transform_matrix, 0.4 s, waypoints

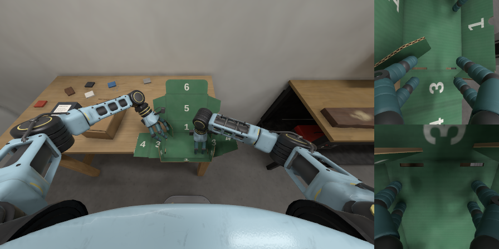R 425 -64 865, 0 0 -100, -100 0 0, 100, tips 19 -58 131, 19 58 131, -19 58 131, -19 -58 131. L 450 125 919, -36 -50 -79, -91 1 41, 55, tips 18 36 131, 19 -36 131, -19 -36 131, -19 36 131. Base. Head 0 56. Camera 120 1 1494, 56 0 -83, 0 -100 0
right matrix: -0.002 -1.000 0.003 0.425 -1.000 0.002 -0.002 -0.064 0.002 -0.003 -1.000 0.865; gripper: 0.100; thumb: 0.019 -0.058 0.131; index: 0.019 0.058 0.131; middle: -0.019 0.058 0.131; ring: -0.019 -0.058 0.131
left matrix: 0.197 -0.911 -0.364 0.450 -0.869 0.010 -0.495 0.125 0.455 0.413 -0.789 0.919; gripper: 0.055; thumb: 0.018 0.036 0.131; index: 0.019 -0.036 0.131; middle: -0.019 -0.036 0.131; ring: -0.019 0.036 0.131
base: 0.000 0.000 0.000
head: -0.001 0.978

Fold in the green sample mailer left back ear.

right matrix: -0.012 -1.000 0.002 0.425 -1.000 0.012 -0.003 -0.066 0.003 -0.002 -1.000 0.853; gripper: 0.099; thumb: 0.019 -0.058 0.132; middle: -0.019 0.053 0.132; ring: -0.019 -0.059 0.131
left matrix: 0.141 -0.952 -0.273 0.470 -0.869 0.013 -0.494 0.093 0.474 0.307 -0.825 0.902; index: 0.019 -0.035 0.130
head: -0.003 0.976
